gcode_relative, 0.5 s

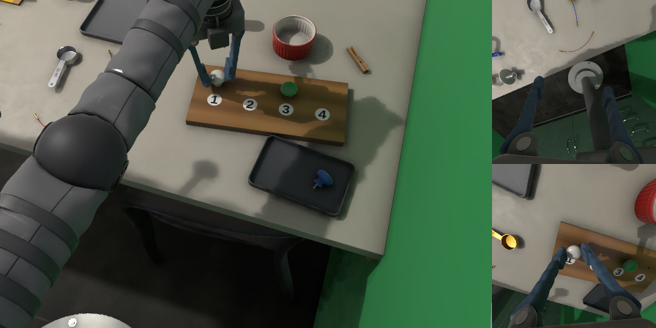R 722 -117 50, 0 0 -100, 75 -67 0, 30. L 414 110 198, 0 0 -100, -33 -94 0, 124. Camera 275 -446 710, 41 24 -88, 51 -86 0

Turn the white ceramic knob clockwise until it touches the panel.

T1 G91 G1 X0.0 Y0.0 Z0.0 A0.0 B0.0 C-56.1 S25.8
